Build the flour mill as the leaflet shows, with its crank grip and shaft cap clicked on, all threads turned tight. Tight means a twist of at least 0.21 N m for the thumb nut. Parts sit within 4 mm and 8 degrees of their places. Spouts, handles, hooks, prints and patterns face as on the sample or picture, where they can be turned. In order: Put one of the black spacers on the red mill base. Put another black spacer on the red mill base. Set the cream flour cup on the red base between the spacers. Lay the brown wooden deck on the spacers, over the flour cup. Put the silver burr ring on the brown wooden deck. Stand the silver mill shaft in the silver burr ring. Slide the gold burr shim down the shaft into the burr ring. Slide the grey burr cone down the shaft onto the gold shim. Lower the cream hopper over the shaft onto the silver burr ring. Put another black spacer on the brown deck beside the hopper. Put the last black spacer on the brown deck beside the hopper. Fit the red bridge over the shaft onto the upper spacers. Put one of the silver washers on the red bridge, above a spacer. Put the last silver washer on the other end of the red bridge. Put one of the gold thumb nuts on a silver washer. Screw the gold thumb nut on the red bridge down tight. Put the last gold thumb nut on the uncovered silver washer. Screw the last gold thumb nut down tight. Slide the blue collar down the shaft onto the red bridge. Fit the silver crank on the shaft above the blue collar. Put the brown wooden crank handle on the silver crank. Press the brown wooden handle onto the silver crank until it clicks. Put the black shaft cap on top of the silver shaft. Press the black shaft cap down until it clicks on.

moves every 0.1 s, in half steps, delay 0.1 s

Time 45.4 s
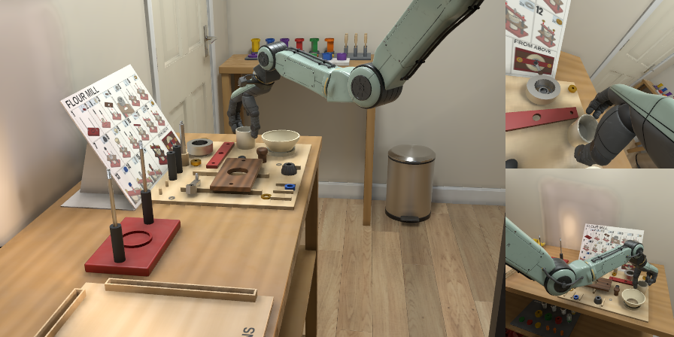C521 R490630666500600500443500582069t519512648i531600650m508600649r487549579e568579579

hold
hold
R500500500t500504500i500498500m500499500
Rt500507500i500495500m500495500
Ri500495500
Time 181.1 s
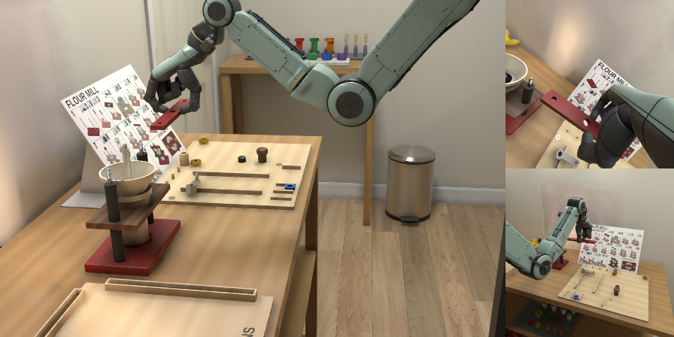C521 R451591574501600501402501519015t523533629i523578631m508554575r486552567e550580550

R474470403498498500500
R474468403
R474468403t500519492i504480489
R472468404
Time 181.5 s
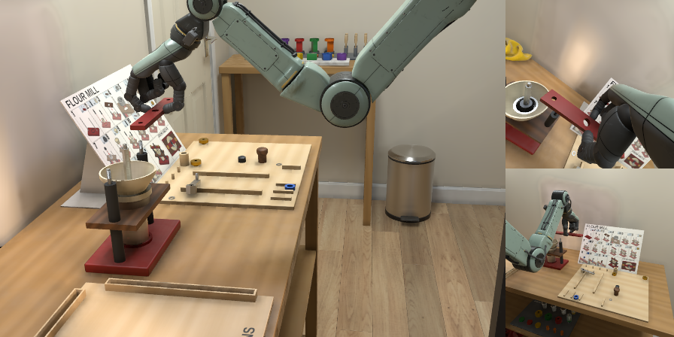C521 R445584552501600500402501518015t523533629i523578631m508554575r486552567e545577541

R474468403
R474472405
R476482409
R481504427
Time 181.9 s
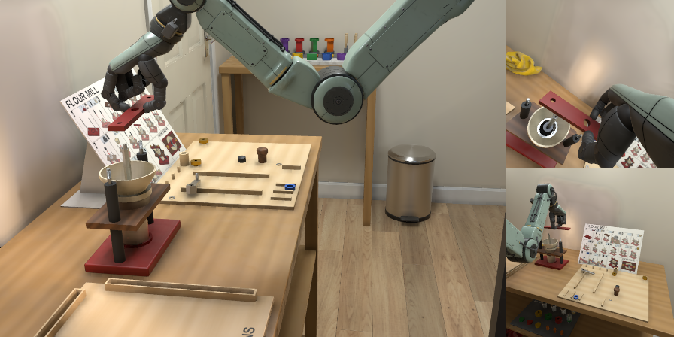C521 R439578531501600500402501518014t522533629i523578631m508554575r486552567e538572531

R487530453
R494542474
R497538490498498502500
R500524500
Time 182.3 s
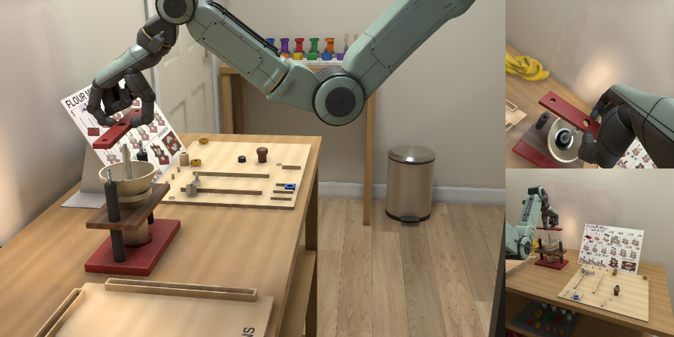C521 R436583518502600500402502518014t522533629i523578631m508554575r486552567e538571525

R502510502
hold
hold
hold
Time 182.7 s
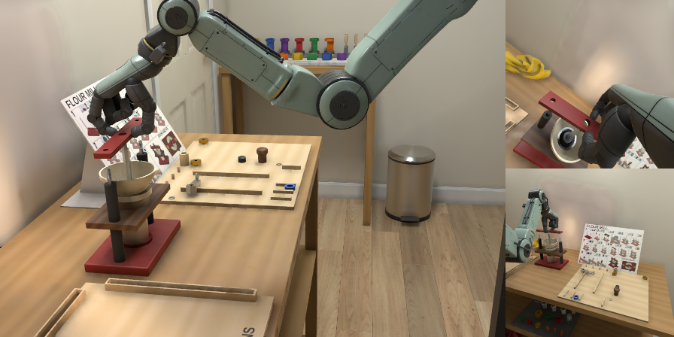C521 R436586518501600500402501517014t522533629i523578631m508554575r486552567e540573525

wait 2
R502506504496502502500
R504512506494504504500
R502512506494502502500
R500508502
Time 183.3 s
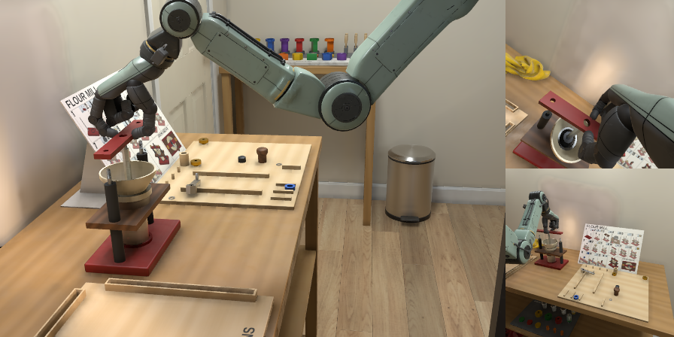C521 R436588519499600498402500519014t522533629i523578631m508554575r486552567e541574526

R500506500
R502506498
R502506498
R500508500
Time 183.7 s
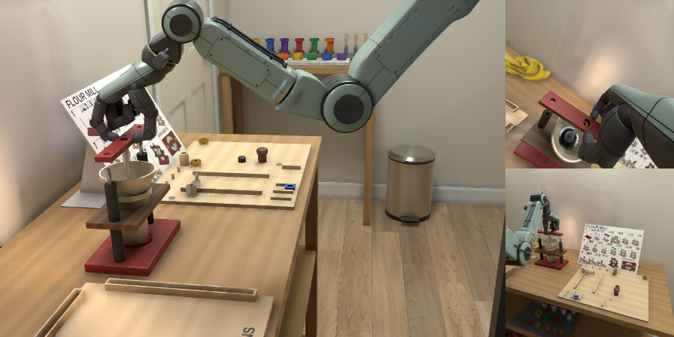C521 R436590519499600496402500519014t522533629i523578631m508554575r486552567e542575527

R500510502
R500510502
R500508500
R502506500
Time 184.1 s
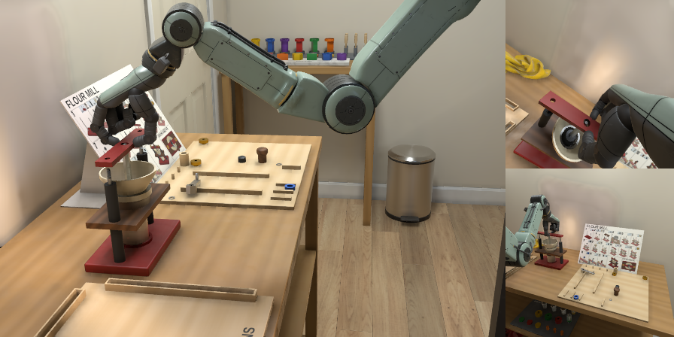C521 R436592519499600496402500519014t522533629i523578631m508554575r486552567e543576527

R502504500
R500504500
hold
hold
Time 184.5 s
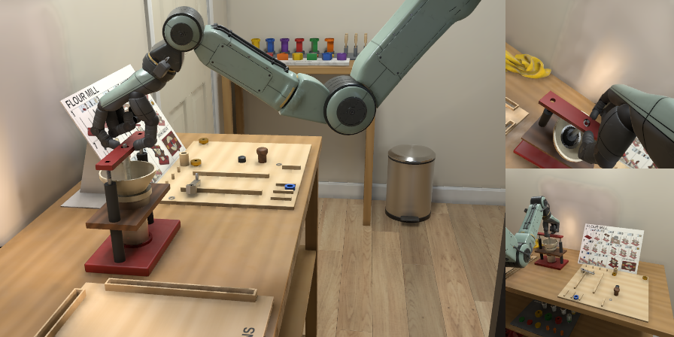C521 R436593519499600496402500519014t522533629i523578631m508554575r486552567e543576527

hold
R502498500
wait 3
R498500502
R498502504
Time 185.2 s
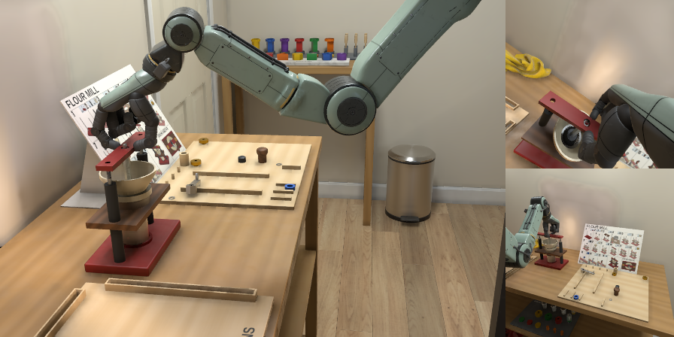C521 R436594519499600496402500519014t522533629i523578631m508554575r486552567e544576527

R498506504
R500508502
R500508500500500502500
R500508500
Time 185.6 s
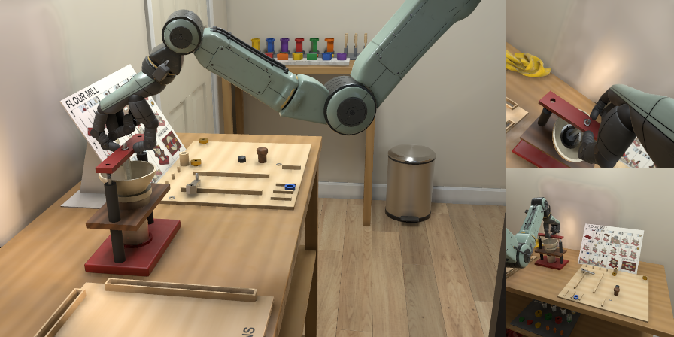C521 R436595520499600496402500519014t522533629i523578631m508554575r486552567e544576527

hold
hold
hold
R502502500t501518492i504479488
R502508500
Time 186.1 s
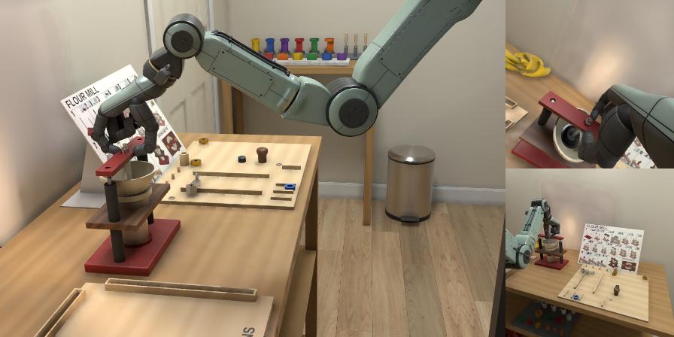C521 R436596520498600496402499519014t522533629i523578631m508554575r486552567e545577527

R500510500
R500512500
R500514500
R500514500
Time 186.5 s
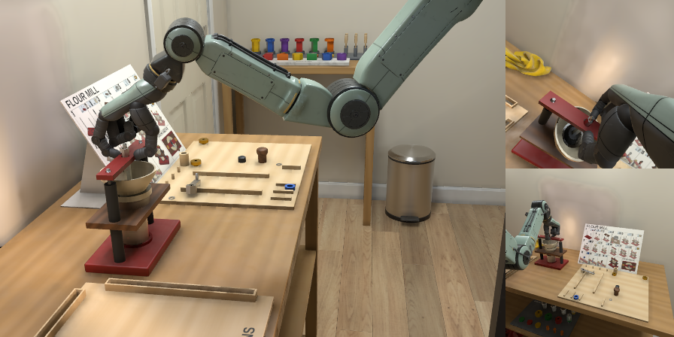C521 R436599520498600496402499519014t522533629i523578631m508554575r486552567e545578527

R502510500
R502508500
hold
hold
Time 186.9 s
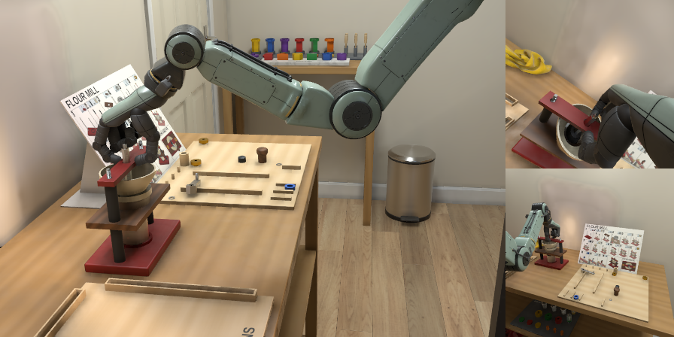C521 R436602520498600496402499519014t522533629i523578631m508554575r486552567e546578527

hold
R500500500t500509497i502489495
Rt501500500i500499500
Rt500499500i500501500
Rt500499500
R500502502t500499500i500501500
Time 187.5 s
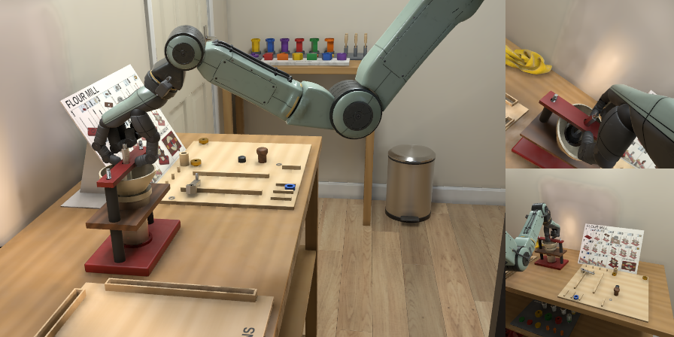C521 R436602520498600496402499519016t522532629i523580631m508554575r486552567e546578527

Rt500498500
Rt500494501i499505499m500500501r500500501
Rt500492500i499508499m500499506r500498505
Rt500496499i499506499m500499507r500499506
R500498500m500500507r500499506
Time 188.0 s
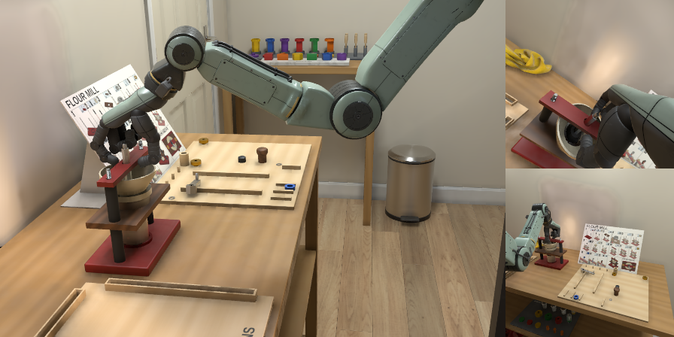C521 R436602520498600496402499519027t522524630i522586630m508553579r486551571e546578527

R500490500t500502499m500500507r500499506
R500480500m500499506r500498505
R500474500m499499504r500498504
R500476500
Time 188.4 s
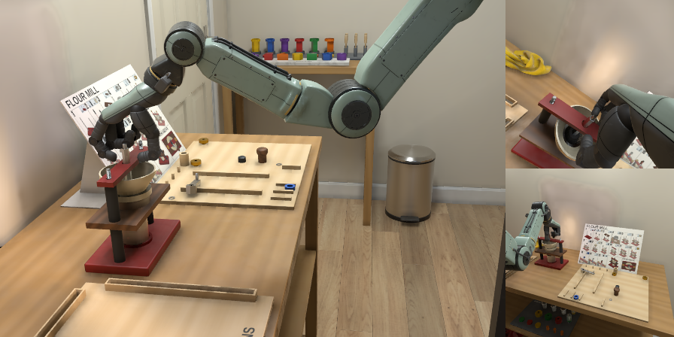C521 R436599520498600496402499519025t522526628i522587630m508553588r486549578e546578527

R500486500m500500501
hold
hold
R500484500t501502500i500499500
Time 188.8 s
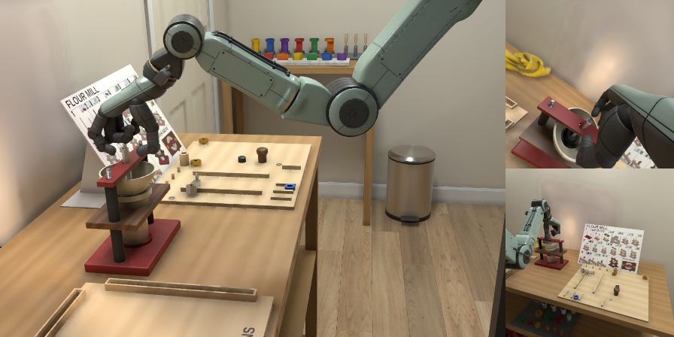C521 R436597520498600496402499519025t522526628i522587630m508552589r486548579e545577527

R502468504t501505500i501496500
R505450524502500500500
R509446548i500496500
R512474571i500496500
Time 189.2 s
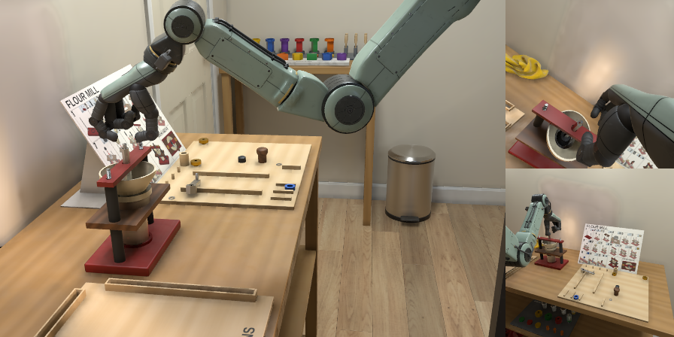C521 R436588523498600497402498519019t523530628i523584630m508552589r486548579e543576528

R516510589t499501500i500496500
R516530597502500500500t499502500
R516536595t500499500i500499500
R516540589502500500500t501505498i501494498m500500498r500500498
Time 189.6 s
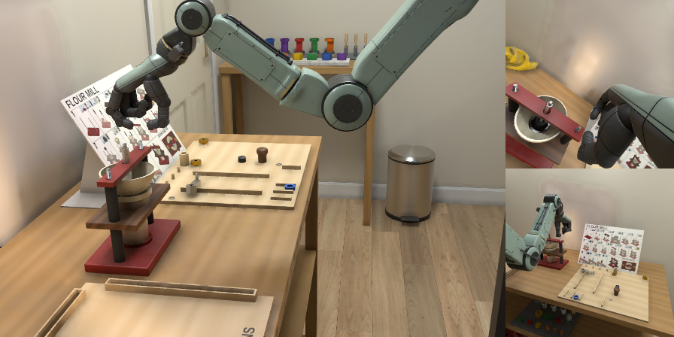C521 R440591543498600498402498519015t522532628i523580630m508552589r486548579e545577536

R515544585t500501500i500499500m500500501r500500501
R515548577502500500500t500503500i500497500m499500500r500501500
R512552567t500499501i500503501m500500501r500500501
R510556558502500500500i500502501
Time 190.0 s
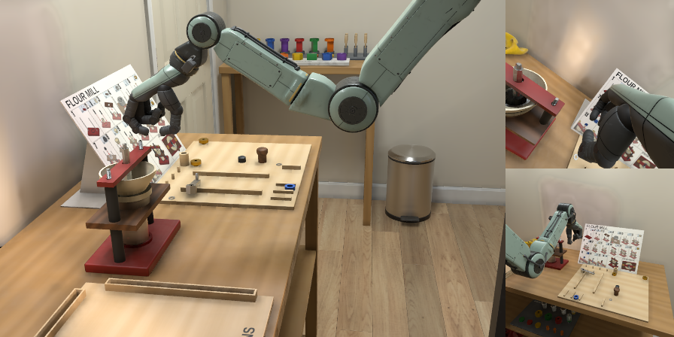C521 R443601561498600499402499519011t522534628i524577630m508552589r486549579e550580544

R509558550
R508560540502500500500
R506560530
R503560522502500502500
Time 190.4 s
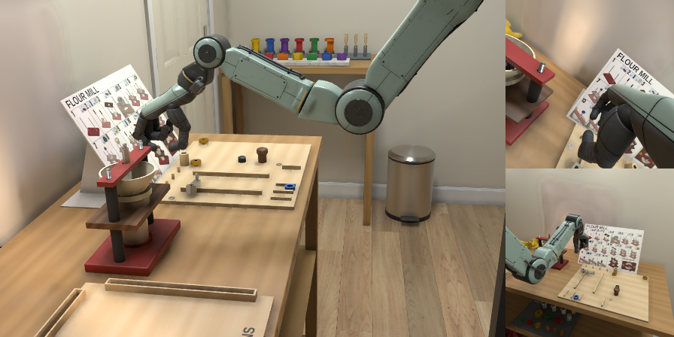C521 R445614571499600499402499518013t522534628i523579631m508552589r486548580e554583548

R503560516
R503556512
R502552508
R502552506
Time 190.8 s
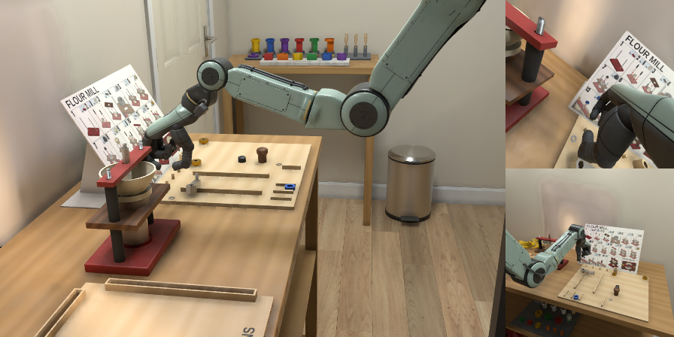C521 R445627574498600500402498518013t522533628i523579631m508552589r486548580e558584548

R502550502
R500542500
R500532500
R500516500
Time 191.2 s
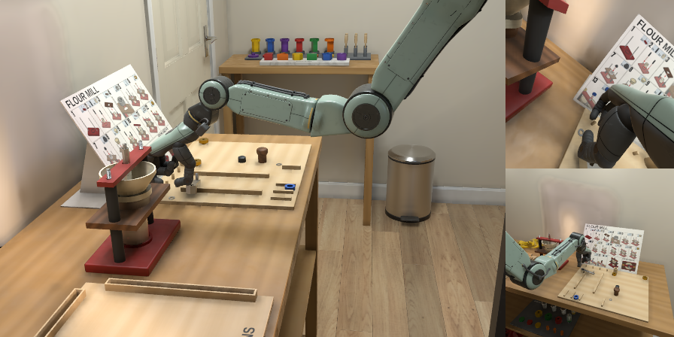C521 R445637575498600500402498518013t522533628i523579631m508552589r486548580e559585548

hold
hold
R500500500
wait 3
R502512500
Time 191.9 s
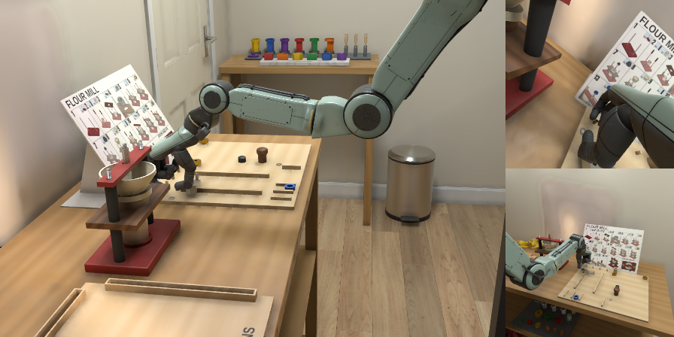C521 R445639575498600500402498518013t522533628i523579631m508552589r486548580e559585548

R502524500
R502528500
R500524502
R500516502
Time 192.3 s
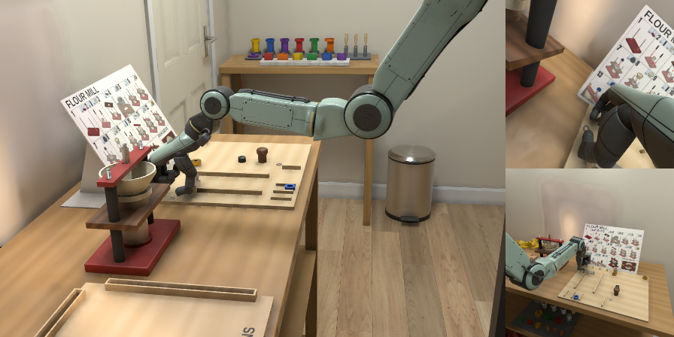C521 R446643575498600500402498518013t522533628i523579631m508552589r486548580e559586548

hold
hold
Rt499502500i499499500
Rt499505500i500496500
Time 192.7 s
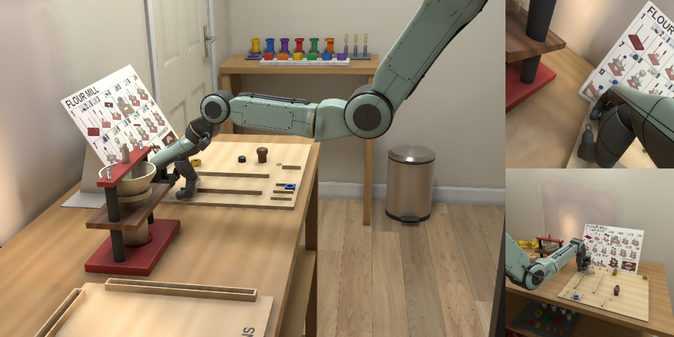C521 R446644575498600500402498518013t523533628i524579630m508552589r486548580e559586548

hold
Ri501496500
Ri500496500
Rt499501500i500496500
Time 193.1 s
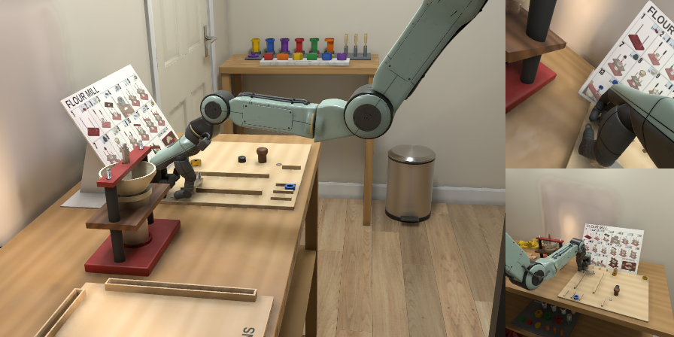C521 R446644575498600500402498518006t523538628i524574630m508552589r486548580e559586548

Rt499502500i500496500
Rt499503500i500496500
Rt499503500i500496501
Rt499504500i500496501
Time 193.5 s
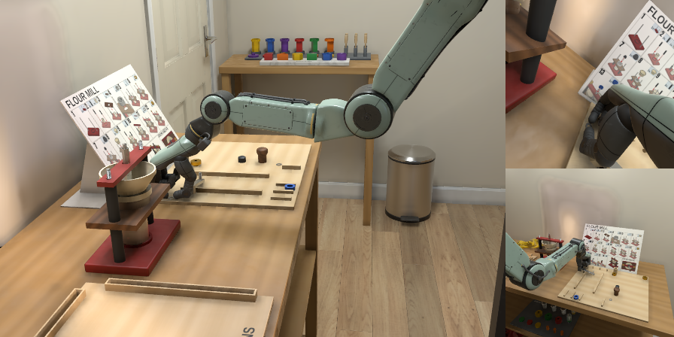C521 R446645575498600500402498518002t523540628i524569630m508552589r486548580e559586548

Rt500500499i500499500
Rt500503498i500498498m500500499r500500499
Rt500505497i501496497m500500496r500500496
Rt500506497i501495497
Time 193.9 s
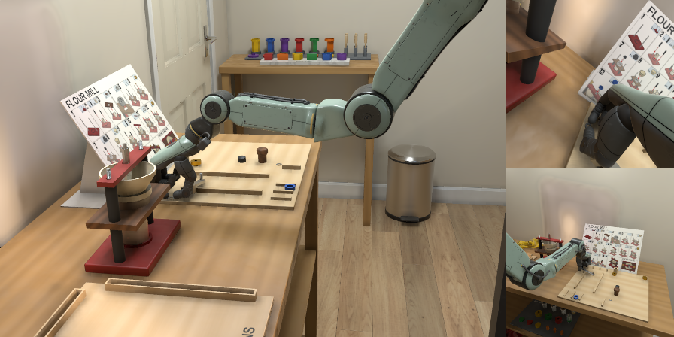C521 R446644575498600500402498518001t523540628i524569630m508552589r486548579e559586548

Rt500507497i501494497m500500496r500500496
Rm500500496r500500497
Rm500500496r500500497
Rm500500496r500501497
